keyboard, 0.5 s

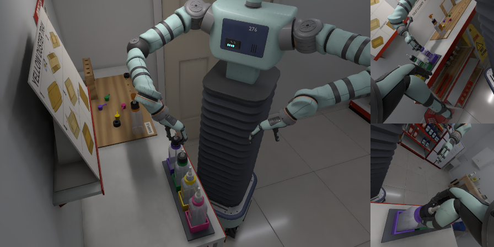R -26 706 732, -1 100 0, 94 1 -35, 28, tips 12 19 104, 18 60 105, 3 60 105. L 304 697 727, 0 100 0, 100 0 4, 81, tips 13 10 103, 18 -89 104, 3 -90 105. Base. Camera 879, 1 65 76, 100 -1 0

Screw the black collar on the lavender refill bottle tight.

R> a1 e47 x15 thumb 0 -6 2 index 0 4 1 middle 0 3 2
